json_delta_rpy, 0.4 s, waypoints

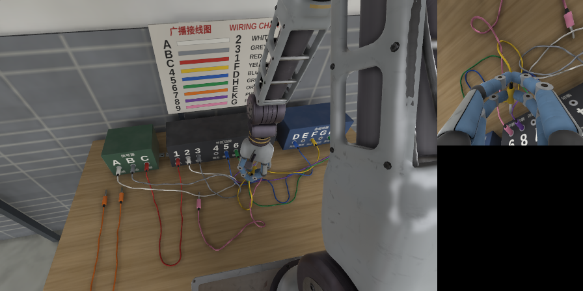R 607 2 96, -6 2 -100, 55 84 -2, 0, tips 19 -2 146, 18 7 146, -18 12 145, -18 -10 145. Base. Head -10 47. Camera 251 176 637, 67 -12 -73, -17 -99 0

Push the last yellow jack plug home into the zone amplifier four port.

{"arm": {"position": {"x": 44.5, "y": 68.0, "z": -2.9}, "rotation": {"roll": 1.1, "pitch": -0.4, "yaw": 27.8}, "thumb": {"thumb_x": -0.2, "thumb_y": 29.5, "thumb_z": -21.1}, "index": {"index_x": 0.0, "index_y": -42.8, "index_z": -32.4}, "middle": {"middle_x": 0.0, "middle_y": -40.7, "middle_z": -27.5}, "ring": {"ring_x": 0.0, "ring_y": 39.9, "ring_z": -28.4}}, "base": {"forward": 0.0, "left": 0.1, "turn_left": 0.0}}
